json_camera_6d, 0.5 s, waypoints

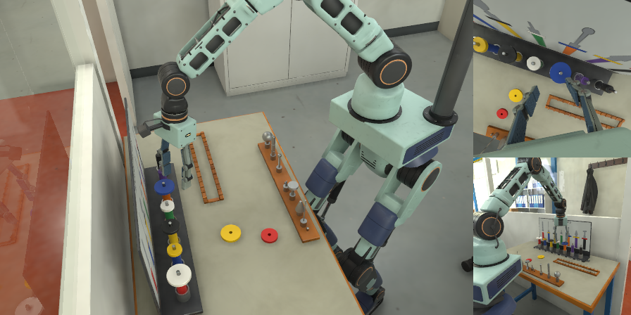R -162 47 1153, -6 80 59, -74 -44 51, 67. Base. Camera 946, -4 -74 -67
{"arm": {"position": [-0.162, 0.047, 1.153], "rotation": [-0.671, 0.407, -0.620, -0.739, -0.438, 0.513], "gripper": 0.067}, "base": [0.000, 0.000, 0.000]}

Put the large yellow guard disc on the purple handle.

{"arm": {"position": [-0.057, 0.108, 1.127], "rotation": [-0.667, 0.411, -0.621, -0.743, -0.429, 0.514], "gripper": 0.067}, "base": [0.000, 0.000, 0.000]}
